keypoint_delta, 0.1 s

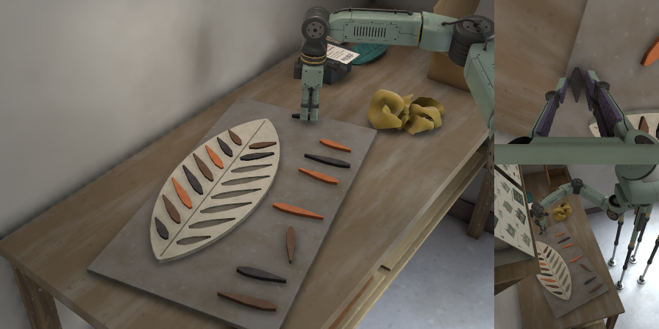R 171 879 1383, 0 100 0, -9 0 -100, 32. Base. Camera 917, 0 61 79, 100 -1 0

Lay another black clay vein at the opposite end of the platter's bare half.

R500503500500500500500500500 B500500500
